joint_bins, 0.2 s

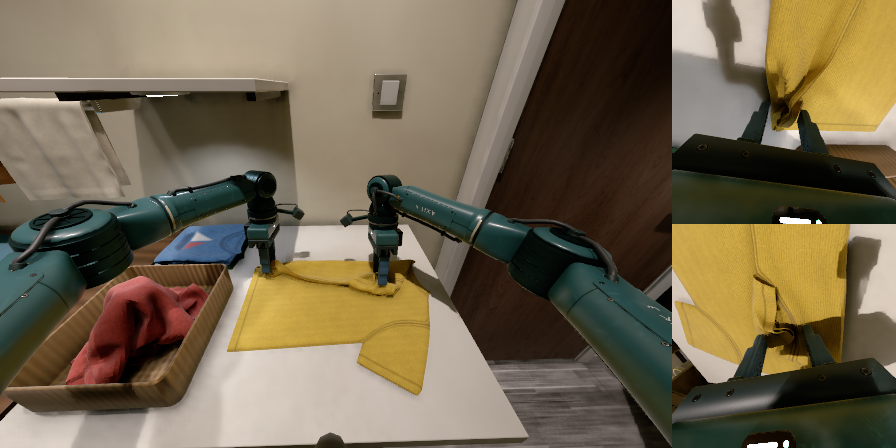R joints 83 18 -81 62 -88 105 -46, 526 -118 33, -27 0 -96, 96 1 -27, 51. L joints 91 19 -96 53 100 -95 -57, 572 165 31, -18 0 -98, -98 1 18, 41. Torso joints 256. Base. Head -1 31. Camera 119 -2 426, 85 -2 -52, -2 -100 0

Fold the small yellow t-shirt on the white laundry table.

128 128 128 128 128 128 128 118 128 128 128 128 128 128 128 94 128 128 128 128 128 128
